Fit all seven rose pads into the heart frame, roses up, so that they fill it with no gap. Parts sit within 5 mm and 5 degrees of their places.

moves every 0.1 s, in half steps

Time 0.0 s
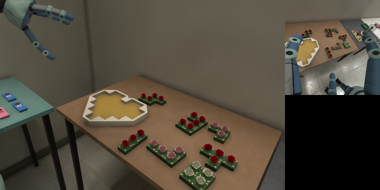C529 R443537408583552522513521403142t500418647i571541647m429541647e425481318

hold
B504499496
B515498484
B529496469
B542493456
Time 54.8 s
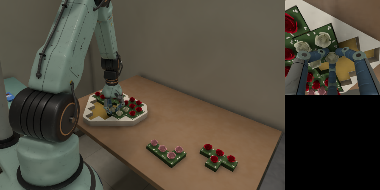C529 R471642462499600501400499504020t500483645i514509645m483509645e465507414

hold
Rt499505498i495497498m509493496
R500498500t500502499i498499499m503498498
Rt500499500i501501500m499500500
R500498500t500497500i503502500m497502500
R500498500t500495500i504503500m496502500
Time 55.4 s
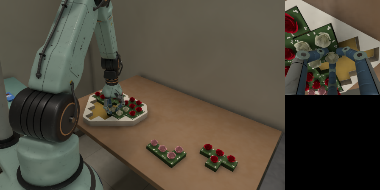C529 R471642462499600501400499504025t500480645i516510645m481511645e465507414

Rt500491501i509506501m492504501
R502498501t500492501m492505501
R500498503i506503501m496502501
Rm499501500
Rm501500500
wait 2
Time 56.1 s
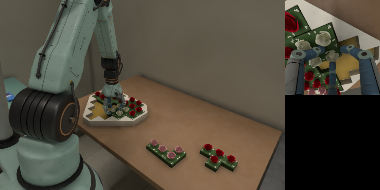C529 R471642462499600501400499504042t500471646i525515646m475515646e465507414

R500498503
R499496504
R499492504
R500486503
R500472500
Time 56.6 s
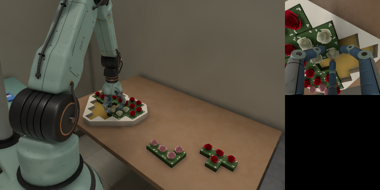C529 R471639463499600501400499504042t500471646i525515646m475515646e464506413

R503456497
R510454488
R521460476503502500500
R542474451507506498500
R562490427510508495500i499500500
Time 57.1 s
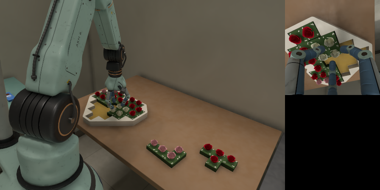C529 R478629455500600505400500507042t500471646i525515646m475515646e465498403

R575498412514510493500t500504499i495497499m505497499
R583500403513512490500t500499500i500499500m500500501
R584500398509514489500t500504499i495497498m505497498
R584500398506514490500t500499501i501501501m499500501
R586502400501512490500
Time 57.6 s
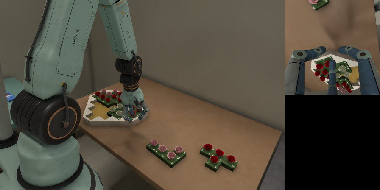C529 R501629428510599514402507518036t500473646i522513646m477513646e471491387

R589502399497512492500m498501501
R590506401494514495500
R586510405494512495500i501500500
R576512415495510496500
R563510430496508499500
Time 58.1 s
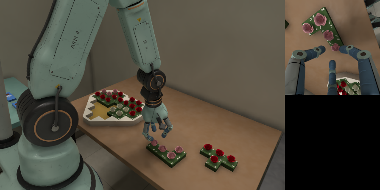C529 R523631403514598510405511528039t500472647i524514647m476514647e480491378

R541508456498506499500
R521506478
R508504491
hold
hold
